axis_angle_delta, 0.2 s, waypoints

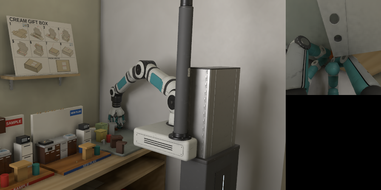R 757 -239 31, 10 -10 -99, 98 -18 12, 28, tips 0 -23 133, -13 4 121, 13 18 146, 12 -17 93, -21 -7 147. Base. Camera -687 1110 534, 66 -74 -14, -74 -67 3

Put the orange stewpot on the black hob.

position: 0.0 0.0 -0.5; rotation: 0.17 0.11 -0.98 1.0; gripper: 2.7; thumb: 0.0 0.0 0.0; index: -0.2 0.1 -0.2; middle: -0.1 -0.1 0.0; ring: 0.0 0.0 0.1; little: 0.0 0.0 0.0
base: 0.0 0.0 0.0
